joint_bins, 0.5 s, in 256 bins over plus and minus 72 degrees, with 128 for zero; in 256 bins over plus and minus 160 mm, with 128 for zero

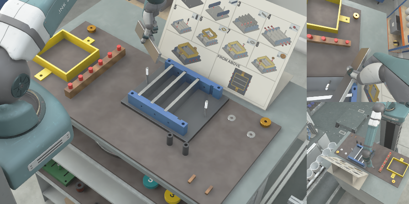R joints -9 63 71 46 -43, 621 79 128, -37 -48 -80, 49 63 -60, 0, tips 47 55 114, 20 40 114, 6 40 64. Torso joints 835. Base. Camera -243 -622 1079, 52 42 -74, 63 -78 0

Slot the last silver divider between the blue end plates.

151 117 148 119 156 0 128 128 128 128 128 128 128 128 128 128 128 128 128
